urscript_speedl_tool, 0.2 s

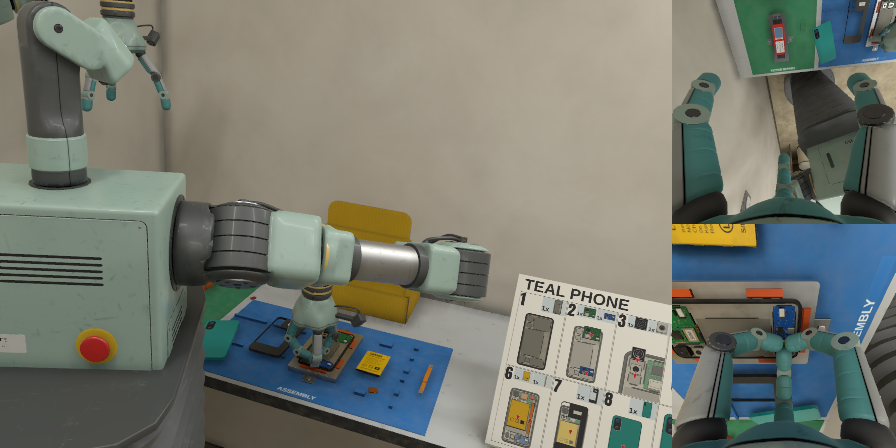R 0 649 1002, 0 100 0, -77 0 -64, 4, tips 0 -10 133, 9 5 133, -9 5 132. L -398 171 1110, 0 100 0, 100 0 7, 142, tips 0 82 147, 71 -41 147, -71 -41 147. Base. Camera 666, 2 33 94, 100 -7 0

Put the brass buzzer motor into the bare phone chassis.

speedl(in_tool([0.000, 0.000, 0.000, 0.00, 0.00, 0.00]), a=5) # right
rq_move(247) # right
set_thumb([0.000, -0.018, 0.008]) # right
set_index([0.024, 0.008, 0.014]) # right
set_middle([-0.015, 0.010, 0.010]) # right
speedl(in_tool([0.000, 0.000, 0.000, 0.00, 0.00, 0.00]), a=5) # left
rq_move(0) # left
set_thumb([0.000, 0.000, 0.000]) # left
set_index([0.000, 0.000, 0.000]) # left
set_middle([0.000, 0.000, 0.000]) # left
set_base([0.000, 0.000, 0.00])
